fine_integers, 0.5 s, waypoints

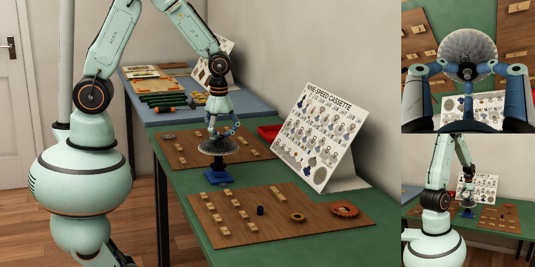R 355 -146 148, 0 1 -100, 77 64 0, 36, tips 0 -28 133, 22 12 133, -21 13 132. Base. Camera -362 -1550 718, 40 86 -33, 91 -42 -1
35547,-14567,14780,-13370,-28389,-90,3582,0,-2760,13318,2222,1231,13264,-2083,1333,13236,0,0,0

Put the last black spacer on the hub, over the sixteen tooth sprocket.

35546,-14567,14380,-13388,-28437,-105,4453,0,-3268,13303,2717,1452,13265,-2604,1535,13245,-42,-8,-2
